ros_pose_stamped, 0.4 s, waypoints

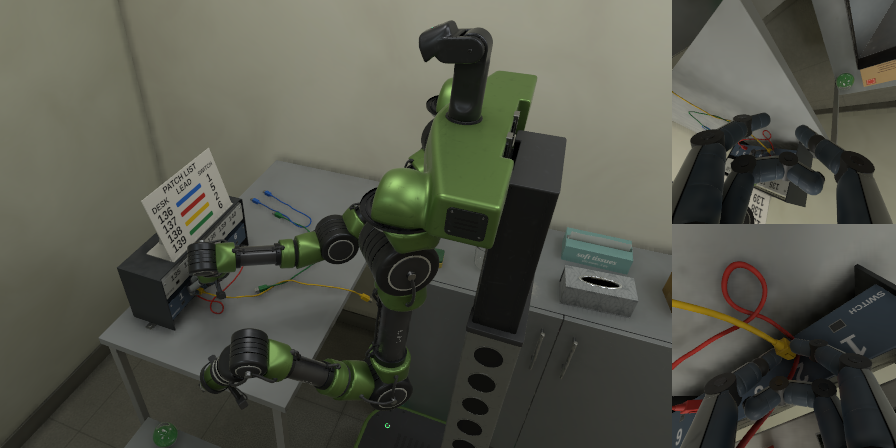R 691 85 965, 58 -6 -81, 44 86 25, 0, tips 0 -11 145, 12 15 143, -12 -22 96. L 431 344 1019, 35 -50 -79, 57 78 -24, 5, tips 0 21 146, 12 -23 146, -12 22 97. Base. Camera -90 918 1998, 31 -74 -60, -92 -39 0
right_pose: {position: {x: 0.6909, y: 0.0853, z: 0.9652}, orientation: {x: 0.259, y: 0.916, z: 0.052, w: 0.302}}
right_gripper: {position: 0.0000}
right_thumb: {thumb_x: 0.0000, thumb_y: -0.0109, thumb_z: 0.1447}
right_index: {index_x: 0.0115, index_y: 0.0145, index_z: 0.1429}
right_middle: {middle_x: -0.0115, middle_y: -0.0216, middle_z: 0.0964}
left_pose: {position: {x: 0.4309, y: 0.3441, z: 1.0190}, orientation: {x: 0.258, y: 0.910, z: -0.205, w: 0.252}}
left_gripper: {position: 0.0048}
left_thumb: {thumb_x: 0.0000, thumb_y: 0.0211, thumb_z: 0.1457}
left_index: {index_x: 0.0115, index_y: -0.0232, index_z: 0.1463}
left_middle: {middle_x: -0.0115, middle_y: 0.0215, middle_z: 0.0972}
base: {forward: 0.0000, left: 0.0000, turn_left: 0.000}

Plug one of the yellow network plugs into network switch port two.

right_pose: {position: {x: 0.6903, y: 0.0849, z: 0.9647}, orientation: {x: 0.264, y: 0.915, z: 0.049, w: 0.301}}
right_gripper: {position: 0.0085}
right_thumb: {thumb_x: 0.0000, thumb_y: -0.0223, thumb_z: 0.1449}
right_index: {index_x: 0.0115, index_y: 0.0252, index_z: 0.1438}
right_middle: {middle_x: -0.0115, middle_y: -0.0213, middle_z: 0.0971}
left_pose: {position: {x: 0.4310, y: 0.3441, z: 1.0190}, orientation: {x: 0.258, y: 0.910, z: -0.205, w: 0.252}}
left_gripper: {position: 0.0045}
left_thumb: {thumb_x: 0.0000, thumb_y: 0.0209, thumb_z: 0.1456}
left_index: {index_x: 0.0115, index_y: -0.0236, index_z: 0.1463}
left_middle: {middle_x: -0.0115, middle_y: 0.0215, middle_z: 0.0978}
base: {forward: -0.0003, left: 0.0000, turn_left: 0.000}
